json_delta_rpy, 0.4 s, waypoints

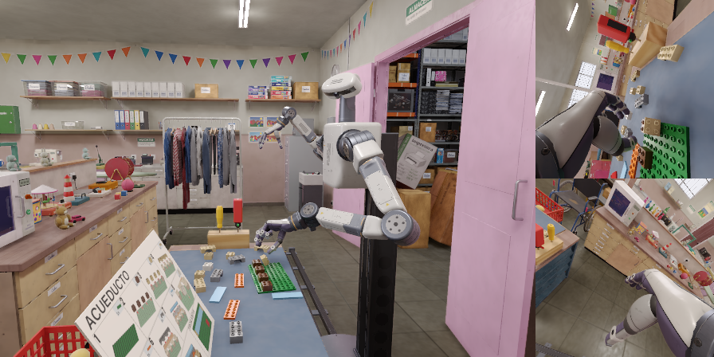R 339 -477 451, 0 0 -100, 100 0 0, 96, tips 15 -12 123, 21 106 124, 4 106 125, -13 107 122, -28 104 102. L 417 196 95, 57 23 -79, -68 68 -29, 42, tips 15 -18 124, 24 -75 125, 6 -75 126, -10 -40 66, -21 -39 60. Base. Camera 491 1399 522, -7 -99 -13, -100 7 0

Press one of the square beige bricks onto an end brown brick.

{"right": {"position": {"x": 0.2, "y": 0.0, "z": -0.1}}, "left": {"position": {"x": -6.7, "y": -5.9, "z": -3.3}, "rotation": {"roll": 15.8, "pitch": -4.5, "yaw": -20.6}, "thumb": {"thumb_x": -0.1, "thumb_y": -0.7, "thumb_z": 0.3}, "index": {"index_x": -0.2, "index_y": -0.6, "index_z": 0.7}, "middle": {"middle_x": 0.0, "middle_y": 0.3, "middle_z": 0.3}, "ring": {"ring_x": 0.0, "ring_y": 0.0, "ring_z": 0.1}, "little": {"little_x": 0.1, "little_y": 0.0, "little_z": 0.5}}, "base": {"forward": 0.0, "left": 0.1, "turn_left": 0.0}}
